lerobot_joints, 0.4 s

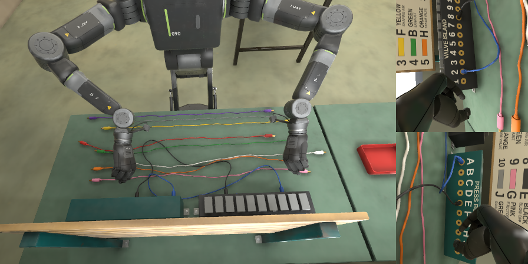R joints 95 42 -123 99 18 -55 48, 591 -271 90, 42 -59 -69, 82 57 2, 9, tips 15 29 124, 15 64 126, 7 44 75, -10 40 66, -21 39 60. L joints 94 60 -121 93 16 -28 33, 593 396 89, 50 51 -70, -73 68 -2, 9, tips 15 -29 124, 15 -64 125, 7 -43 74, -10 -40 66, -21 -39 60. Torso joints 326. Base. Camera 832 32 809, -50 -1 -87, 4 100 -3
{"right_j1.pos": 94.7, "right_j2.pos": 42.3, "right_j3.pos": -123.2, "right_j4.pos": 99.3, "right_j5.pos": 18.3, "right_j6.pos": -54.9, "right_j7.pos": 47.9, "right_grip.pos": 10, "right_thumb_x.pos": 14.9, "right_thumb_y.pos": 29.4, "right_thumb_z.pos": 124.2, "right_index_x.pos": 15.1, "right_index_y.pos": 63.8, "right_index_z.pos": 125.5, "right_middle_x.pos": 6.6, "right_middle_y.pos": 43.6, "right_middle_z.pos": 74.5, "right_ring_x.pos": -9.7, "right_ring_y.pos": 40.3, "right_ring_z.pos": 66.0, "right_little_x.pos": -21.1, "right_little_y.pos": 39.3, "right_little_z.pos": 59.6, "left_j1.pos": 93.6, "left_j2.pos": 60.5, "left_j3.pos": -121.4, "left_j4.pos": 93.3, "left_j5.pos": 15.7, "left_j6.pos": -27.9, "left_j7.pos": 32.6, "left_grip.pos": 9, "left_thumb_x.pos": 14.9, "left_thumb_y.pos": -29.3, "left_thumb_z.pos": 124.2, "left_index_x.pos": 15.4, "left_index_y.pos": -63.7, "left_index_z.pos": 125.1, "left_middle_x.pos": 6.5, "left_middle_y.pos": -43.1, "left_middle_z.pos": 74.4, "left_ring_x.pos": -9.6, "left_ring_y.pos": -40.0, "left_ring_z.pos": 66.0, "left_little_x.pos": -21.2, "left_little_y.pos": -39.0, "left_little_z.pos": 59.8, "t1.pos": 325.5, "forward.pos": 0.0, "left.pos": 0.0, "turn_left.pos": 0.0}

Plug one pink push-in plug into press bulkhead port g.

{"right_j1.pos": 91.7, "right_j2.pos": 42.7, "right_j3.pos": -122.5, "right_j4.pos": 94.5, "right_j5.pos": 22.3, "right_j6.pos": -64.7, "right_j7.pos": 53.6, "right_grip.pos": 10, "right_thumb_x.pos": 14.7, "right_thumb_y.pos": 29.1, "right_thumb_z.pos": 124.1, "right_index_x.pos": 15.0, "right_index_y.pos": 63.7, "right_index_z.pos": 125.2, "right_middle_x.pos": 6.5, "right_middle_y.pos": 43.6, "right_middle_z.pos": 74.1, "right_ring_x.pos": -9.8, "right_ring_y.pos": 40.3, "right_ring_z.pos": 65.8, "right_little_x.pos": -20.8, "right_little_y.pos": 39.5, "right_little_z.pos": 59.7, "left_j1.pos": 88.5, "left_j2.pos": 58.0, "left_j3.pos": -117.8, "left_j4.pos": 92.8, "left_j5.pos": 14.8, "left_j6.pos": -43.7, "left_j7.pos": 41.4, "left_grip.pos": 9, "left_thumb_x.pos": 14.8, "left_thumb_y.pos": -28.7, "left_thumb_z.pos": 124.3, "left_index_x.pos": 14.7, "left_index_y.pos": -64.3, "left_index_z.pos": 124.9, "left_middle_x.pos": 6.5, "left_middle_y.pos": -43.1, "left_middle_z.pos": 74.5, "left_ring_x.pos": -9.6, "left_ring_y.pos": -40.3, "left_ring_z.pos": 65.5, "left_little_x.pos": -21.0, "left_little_y.pos": -39.1, "left_little_z.pos": 59.9, "t1.pos": 327.1, "forward.pos": 0.1, "left.pos": 0.0, "turn_left.pos": 0.0}
